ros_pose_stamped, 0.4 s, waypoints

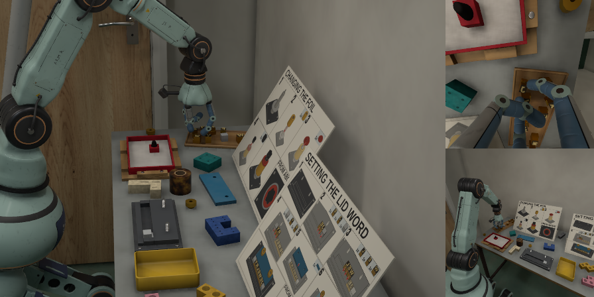R 420 142 47, 0 0 -100, 61 79 0, 33, tips 0 28 102, 20 11 147, -20 11 147. Base. Camera 183 -1805 901, 15 89 -42, 99 -16 1
pose: {position: {x: 0.4198, y: 0.1418, z: 0.0468}, orientation: {x: -0.323, y: -0.946, z: -0.002, w: 0.001}}
gripper: {position: 0.0334}
thumb: {thumb_x: 0.0000, thumb_y: 0.0285, thumb_z: 0.1023}
index: {index_x: 0.0197, index_y: 0.0114, index_z: 0.1466}
middle: {middle_x: -0.0201, middle_y: 0.0111, middle_z: 0.1470}
base: {forward: 0.0000, left: 0.0000, turn_left: 0.000}

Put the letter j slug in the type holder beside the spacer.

pose: {position: {x: 0.4196, y: 0.1410, z: 0.0339}, orientation: {x: -0.321, y: -0.947, z: -0.002, w: 0.000}}
gripper: {position: 0.0329}
thumb: {thumb_x: 0.0000, thumb_y: 0.0282, thumb_z: 0.1015}
index: {index_x: 0.0196, index_y: 0.0113, index_z: 0.1466}
middle: {middle_x: -0.0200, middle_y: 0.0110, middle_z: 0.1470}
base: {forward: 0.0001, left: 0.0000, turn_left: 0.000}
